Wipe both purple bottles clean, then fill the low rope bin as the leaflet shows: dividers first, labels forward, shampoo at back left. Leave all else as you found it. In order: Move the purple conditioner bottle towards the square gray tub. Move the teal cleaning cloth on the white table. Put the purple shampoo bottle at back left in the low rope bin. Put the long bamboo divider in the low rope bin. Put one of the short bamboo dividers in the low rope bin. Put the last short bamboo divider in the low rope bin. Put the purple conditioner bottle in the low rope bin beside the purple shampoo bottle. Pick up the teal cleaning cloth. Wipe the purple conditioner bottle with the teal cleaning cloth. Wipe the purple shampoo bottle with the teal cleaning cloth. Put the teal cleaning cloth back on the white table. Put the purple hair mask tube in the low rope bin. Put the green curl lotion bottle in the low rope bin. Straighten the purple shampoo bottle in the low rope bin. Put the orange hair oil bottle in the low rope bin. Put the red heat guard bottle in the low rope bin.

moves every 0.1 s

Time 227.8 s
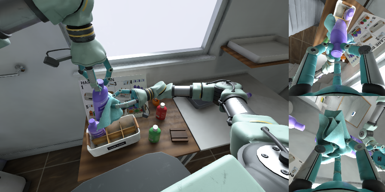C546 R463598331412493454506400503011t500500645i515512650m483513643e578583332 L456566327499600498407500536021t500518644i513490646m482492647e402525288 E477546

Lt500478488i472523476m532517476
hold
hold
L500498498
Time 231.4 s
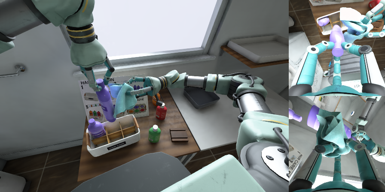C546 R479588339412493453506400504011t500500645i515512650m483513643e588575330 L456566327498600501581501559021t500521646i516494646m485492645e402528288 E477546

L500498497
R500498497
hold
R500498498 L500497498500501500500t500474486m527518479
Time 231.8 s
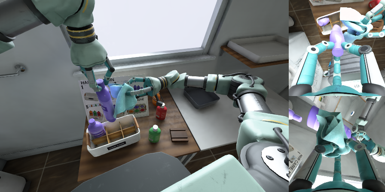C546 R479588339412493453506400504011t500500645i515512650m483513643e589575330 L457566327498600501581501559021t500521646i516494646m485492645e402528288 E477546

hold
hold
R515499505 L496511502501484500500
R531499511 L493525506501468500500
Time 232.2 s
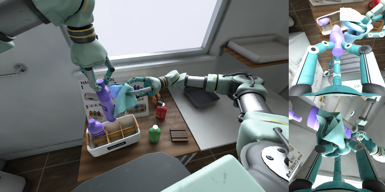C546 R480588339412493453506400504011t500500645i515512650m483513643e589574329 L456567328498600501578501562021t500521646i515494646m484492645e402528288 E477546

R543499517 L491535509501457500500
R542498516 L492536510501455500500
R529498510 L491536509501454500500
R513498504 L491536509501454500500
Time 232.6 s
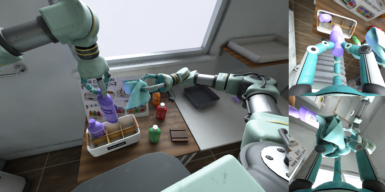C546 R494588345412493454506400504011t500500645i515512650m483513643e595572326 L453580332497600500535501594021t500521646i515494646m484492645e400533288 E477546

L490535509501454500500t501474485i470517478m526519479
L490535509501455500500
L491536509501455500500
L492534509501457500500
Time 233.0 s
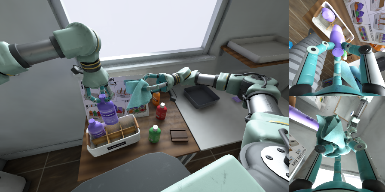C546 R495588346412493453506400504011t500500645i515512650m483513643e596572326 L450594336497600499478500598021t500521646i515493646m484493645e399537289 E477546

L495522506501470500500
hold
hold
Li472518478m528517479
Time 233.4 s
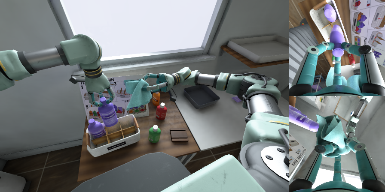C546 R495588346412493453506400504011t500500645i515512650m483513643e596572325 L449600337497600499454499589021t500521646i514493646m483493645e399539289 E477546

hold
L499499498500501500500
L498505499500506500500
L496513500500511500500i473519478
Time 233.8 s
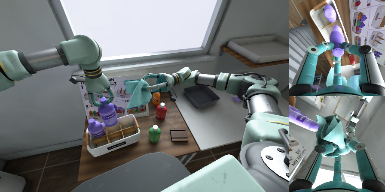C546 R495588346412493453506400504011t500500645i515512650m483513643e596572326 L449601338497600499456499590021t500521646i514493646m483493645e399540289 E477546

L497523500500510500500
L498531499
L499536498
L499537498
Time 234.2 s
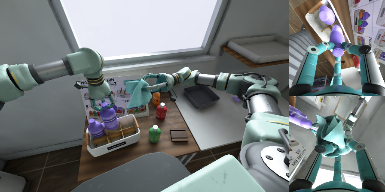C546 R495588346412493453506400504011t500500645i515512650m483513643e596572326 L448612338497600499464500593021t500521646i514493646m483493645e398548290 E477546

L499537498
L500536498
L500532498
L500526498
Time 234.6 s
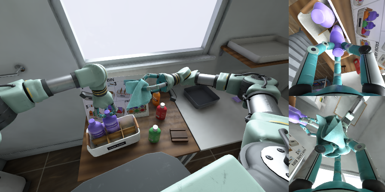C546 R495588346412493453506400504011t500500645i515512650m483513643e596572326 L448625338497600499464500593021t500521646i514493646m483493645e399559290 E477546

L500519498i473519479m528516480
L499514498
hold
L499502498
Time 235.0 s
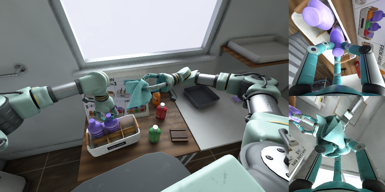C546 R495588346412493453506400504011t500500645i515512650m483513643e596572326 L448632338497600499464500593021t500521646i515493646m484493645e399564290 E477546

hold
hold
L500499498t500486494i485510491m515509492
Lt500501500i499500500m501500500
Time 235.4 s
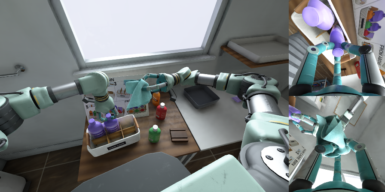C546 R495588346412493453506400504011t500500645i515512650m483513643e595572326 L448632338497600499463499593021t500521646i515493646m483493645e399564290 E477546

Lt500502500i501499500m499499500
Lt500503500i502499500m498499500
L499500499t500503500i503499500m498499500
Lt500506500i509495500m494496500
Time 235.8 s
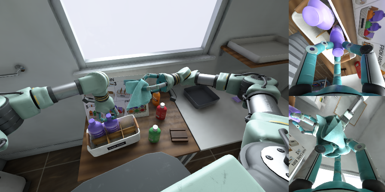C546 R495588346412493453506400504011t500500645i515512650m483513643e595572326 L448632338497600499464499593027t500524646i517492647m481491646e399564290 E477546

Li508494500m494495500
Lt500502500
hold
hold
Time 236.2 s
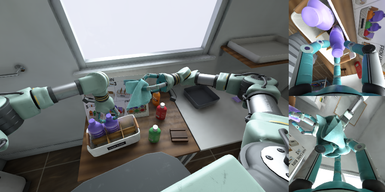C546 R495588346412493453506400504011t500500645i515512650m483513643e595572326 L448632338497600499463499593041t500528646i525486647m475486646e399564290 E477546

Lt500500501
hold
L500489498t500501500
L500473498
L490464495500496499500
L473467490500490498500
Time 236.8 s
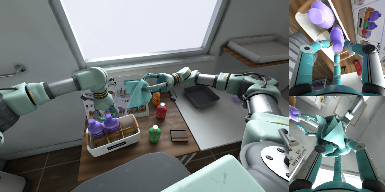C546 R495588346412493453506400504011t500500645i515512650m483513643e595572326 L447625338497600499463499593042t500529646i525486647m475486646e398559289 E477546

L455477483500484498500
L443484479501480498500
L450489481500482498500
L469493488
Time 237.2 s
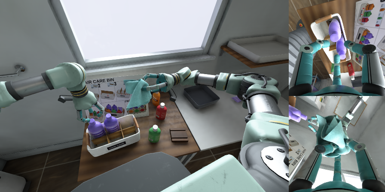C546 R495588346412493453506400504011t500500645i515512650m483513643e596572326 L430619332500600500444500583042t500529646i525486647m475486646e383553279 E477546

hold
L500499498500499500500
hold
hold
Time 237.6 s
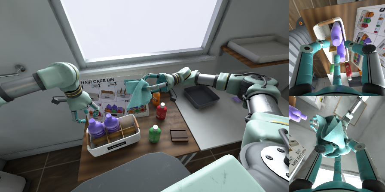C546 R495588346412493453506400504011t500500645i515512650m483513643e596572326 L428618331501600500441501580042t500529646i525486647m475486646e381553278 E477546

hold
L498499498
hold
L498499499
